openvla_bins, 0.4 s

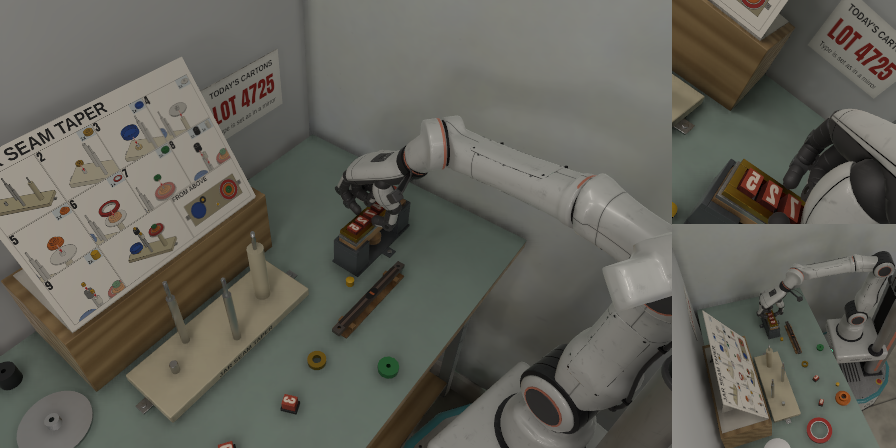R 65 -12 1164, -1 69 72, -76 -47 44, 16, tips 24 40 154, 25 92 156, 9 62 105, -14 57 93, -30 56 84. Camera 920, -1 -70 -71

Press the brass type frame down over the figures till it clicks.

128 135 134 128 128 128 0 128 132 127 129 126 127 128 127 122 128 128 123 129 129 124
